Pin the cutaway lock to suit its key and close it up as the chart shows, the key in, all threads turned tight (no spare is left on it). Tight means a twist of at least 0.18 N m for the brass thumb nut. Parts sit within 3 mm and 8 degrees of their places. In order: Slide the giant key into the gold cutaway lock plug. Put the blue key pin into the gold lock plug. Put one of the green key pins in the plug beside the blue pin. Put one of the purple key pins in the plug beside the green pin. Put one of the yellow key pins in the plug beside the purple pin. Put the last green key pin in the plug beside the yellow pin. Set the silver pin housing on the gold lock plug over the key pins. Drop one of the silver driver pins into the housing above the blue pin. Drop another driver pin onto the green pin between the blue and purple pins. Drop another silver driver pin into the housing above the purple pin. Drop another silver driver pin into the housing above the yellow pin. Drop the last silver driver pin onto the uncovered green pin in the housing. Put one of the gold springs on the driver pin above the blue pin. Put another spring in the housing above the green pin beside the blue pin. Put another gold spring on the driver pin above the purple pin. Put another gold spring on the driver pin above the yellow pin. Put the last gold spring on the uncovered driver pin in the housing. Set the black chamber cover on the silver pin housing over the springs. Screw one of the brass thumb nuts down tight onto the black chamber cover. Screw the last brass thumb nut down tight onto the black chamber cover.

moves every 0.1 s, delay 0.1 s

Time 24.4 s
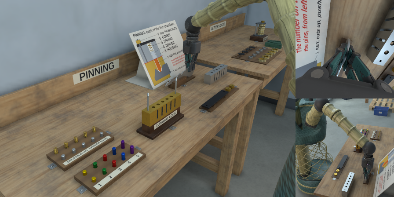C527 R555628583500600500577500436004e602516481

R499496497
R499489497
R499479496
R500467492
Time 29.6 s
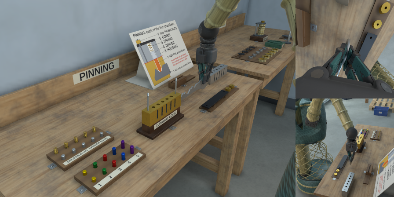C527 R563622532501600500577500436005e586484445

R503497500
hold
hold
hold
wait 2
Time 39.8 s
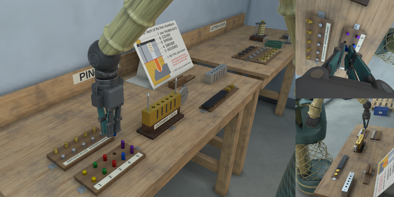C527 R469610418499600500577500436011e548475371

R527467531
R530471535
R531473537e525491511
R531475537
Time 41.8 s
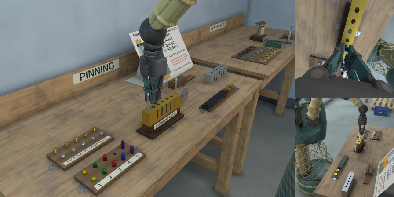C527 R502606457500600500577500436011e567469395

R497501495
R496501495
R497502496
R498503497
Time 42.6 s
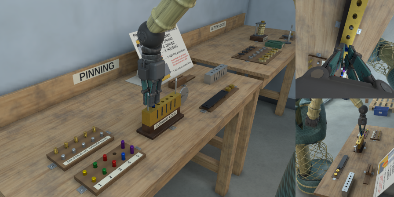C527 R500609455500600500577500436011e565470395

R500505500
R500505500
R500505499
R500505499
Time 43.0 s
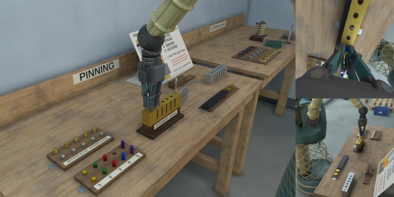C527 R500611455500600500577500436011e563471396

R500505500
hold
hold
hold
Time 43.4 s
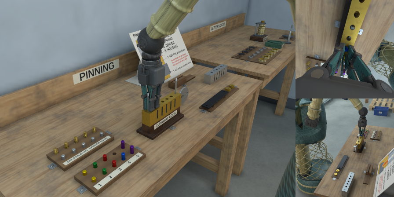C527 R500613455500600500577500436011e562471397

R500499499500500500510
R500500499500500500509
hold
hold
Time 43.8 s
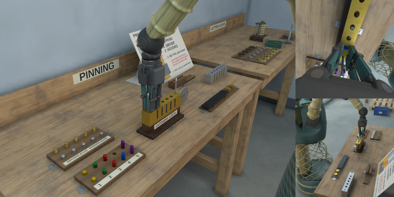C527 R500613455500600500577500436020e563471397

R500497500
R500487500
R500474500
R500459499e518491480
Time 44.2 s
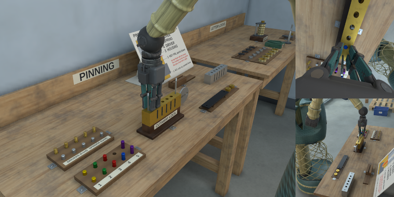C527 R500611455500600500577500436020e564470396

R499450498500500500507e520490475
R496452495
R492462491
R483483482500500499500
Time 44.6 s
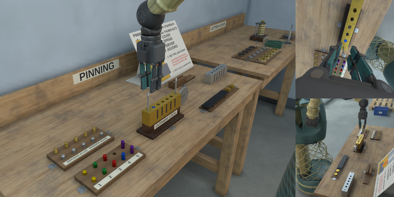C527 R500591454500600500577500436027e573466387

R475503472
R470517466e477506484
R469523464e473508484
R469525462e473509486
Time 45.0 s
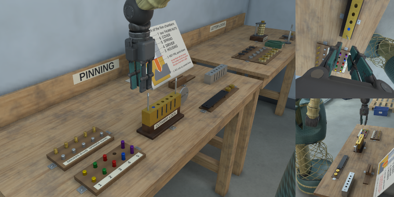C527 R492589445500600500577500436027e568467379

R468525462e473509487
R468526463e473510486
R468526463e473512487
R469526462e473513486
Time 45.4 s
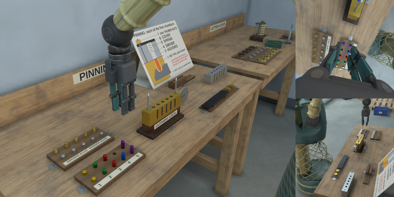C527 R476601427501600500577500436027e556472372

R470528463e476512497
R470530464e477511509
R471531467e478511515
R476532471e476514509
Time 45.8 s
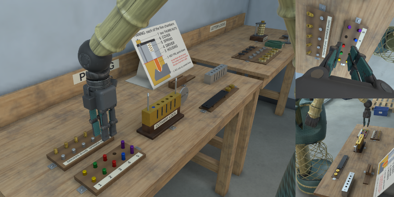C527 R464611412501600500577499436027e544477369

R482530479
R490524488
R497517496
R501509500
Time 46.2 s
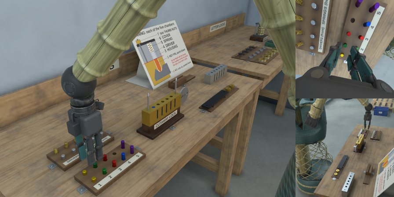C527 R455625400501600500577499436027e534483371

hold
hold
hold
hold
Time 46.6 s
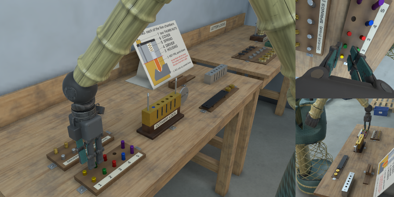C527 R455628401500600500577500436027e533484372

hold
R500500500
R500500501
hold
R500500500
hold
R500500499500500500497
R500503500
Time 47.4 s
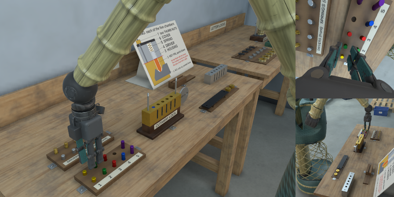C527 R455628401500600500577500436027e533484372

R500508499
R499512499
R499512499
R500509500
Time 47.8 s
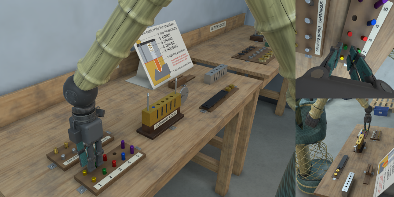C527 R455631401500600500577500436024e531486373

R501505500
R500502500
R500501500
R500500500500500500484
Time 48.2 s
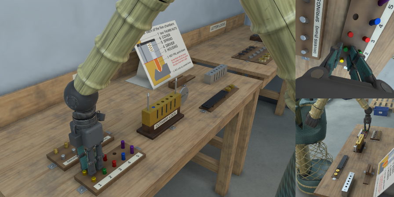C527 R455634401500600500577500436024e529487373

hold
hold
hold
R500498499
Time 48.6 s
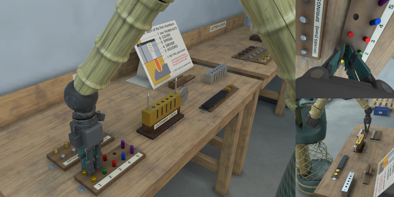C527 R455634401500600500577500436011e529487373

R500488499500500500497
R500477500500500500504
R501466501
R504462504e526483506
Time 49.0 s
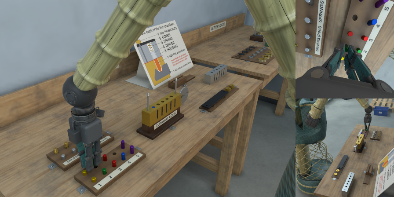C527 R454629400500600500577500436011e533484373

R512465514e529482514
R521470525e529483515
R526473531500500500500e531484516
R528473533e531485515
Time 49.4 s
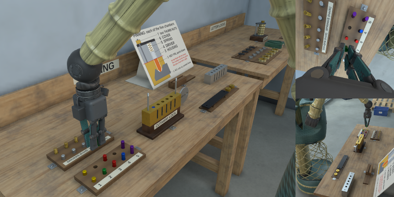C527 R460614407500600500577500436011e545477377

R529473534
R530474534e530488509
R530475535e527490504
R529476535e526491505
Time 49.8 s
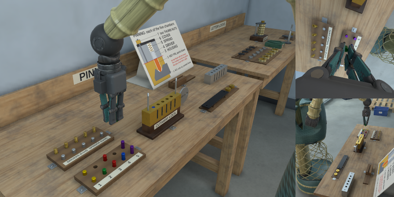C527 R472602422499600500577500436011e559470384

R530476535
R531477536
R531480537
R531484538e516496501
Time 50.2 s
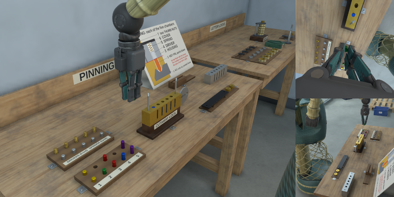C527 R486592438499600499577500436011e572467389

R532491539e504498492
R530501536e499500497
R526519530e495503510
R519535522e490505519
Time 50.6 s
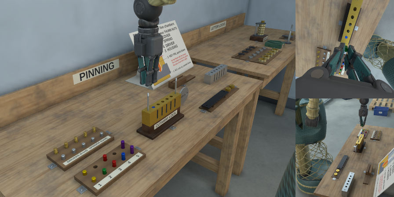C527 R499588454500600499577500436011e578466390

R509541512
R502537503
R501527499
R500517499
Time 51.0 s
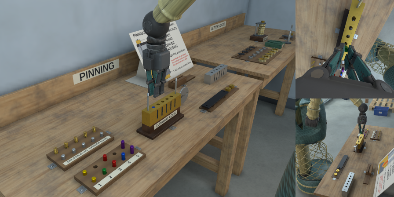C527 R504602461500600499577499436011e572468399

R500507500
R500502500
hold
hold
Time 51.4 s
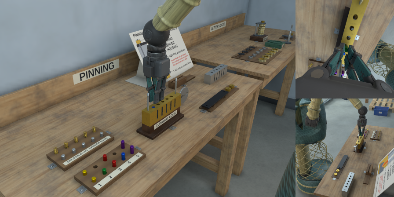C527 R504609461500600500577500436011e570469401

R499500499
R499501498
R500502499
R501503499
R501504500
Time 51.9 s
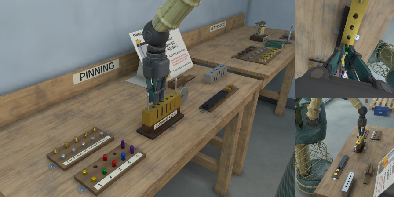C527 R504609461500600500577500436011e569470401

R500504500
R500504500
R500504499
R500504499
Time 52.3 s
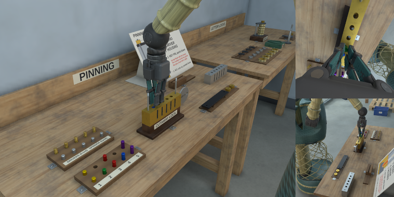C527 R505611461500600500577500436011e568470402

R500504500
R500504500
hold
hold
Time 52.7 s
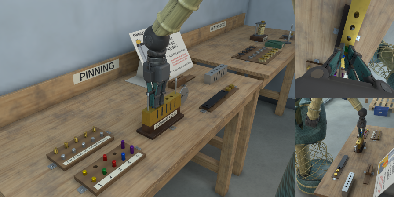C527 R505613461500600500577500436011e568471403

hold
hold
R500500500500500500510
R500500499500500500509
hold
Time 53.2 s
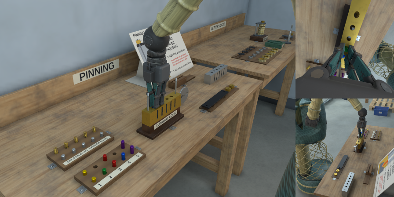C527 R505613461500600500577500436011e567471403

hold
R500497500
R500487500e504497491
R500475499500500500507
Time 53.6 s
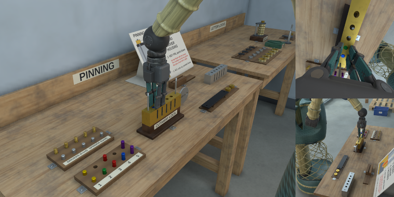C527 R505613460500600500577500436020e568470403

R499461498
R497452496
R491455490
R484466482e503495474
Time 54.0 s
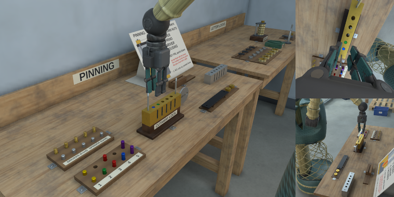C527 R504597460500600500577500436027e575467395

R476487474e489499475
R472507468
R472523467
R473531469
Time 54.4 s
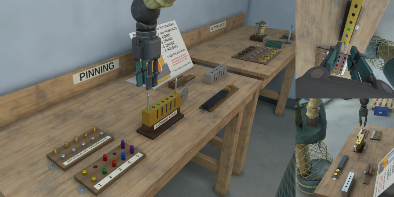C527 R496589451500600500577500436027e572466385

R474536469
R475537470e467512493
R475538471
R476538471
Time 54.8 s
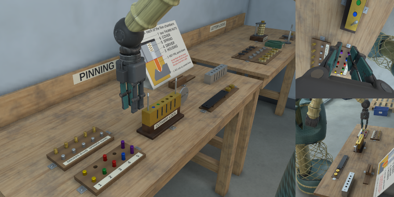C527 R485603437501600500577500436027e559471382

R480535476
R485532482
R491524490
R497516496
